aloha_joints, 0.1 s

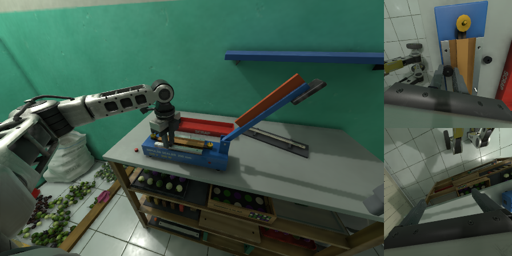R joints 129 66 -103 126 -64 99 -120, 319 -250 220, 0 0 -100, 0 100 0, 110. L joints 83 56 -79 101 87 -96 -55, 451 268 93, 0 0 -100, 98 -18 0, 23. Torso joints 386. Base. Camera 122 34 428, 77 32 -56, 38 -93 0
[1.453, 0.969, -1.377, 1.765, 1.519, -1.679, -0.966, 0.21, 2.246, 1.153, -1.793, 2.192, -1.121, 1.735, -2.097, 1.00, 0.386, 0.000, 0.000, 0.000]

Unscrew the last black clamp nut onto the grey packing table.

[1.437, 0.962, -1.355, 1.761, 1.512, -1.691, -0.520, 0.00, 2.246, 1.153, -1.793, 2.191, -1.122, 1.735, -2.098, 1.00, 0.386, 0.000, 0.000, 0.000]
